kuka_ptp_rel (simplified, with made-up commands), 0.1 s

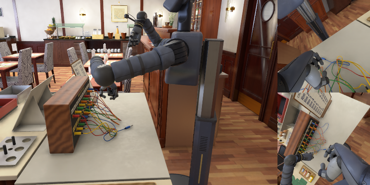R joints 79 56 -38 124 -70 96 -31, 398 -129 520, -2 91 -41, 32 -38 -87, 11, tips 17 29 106, 17 66 108, 6 43 74, -10 41 66, -21 39 59. L joints 72 35 -79 98 98 -99 -94, 445 145 219, 20 16 -97, 90 35 25, 11, tips 17 -28 106, 17 -66 108, 6 -43 74, -10 -41 66, -21 -39 60. Torso joints 790. Camera -27 1197 635, 25 -92 -31, -96 -26 1

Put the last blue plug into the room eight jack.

R: GRIP(11.0)
L: PTP_REL {A1 -1.10, A2 2.28, A3 1.08, A4 0.34, A5 1.75, A6 0.90, A7 1.31}
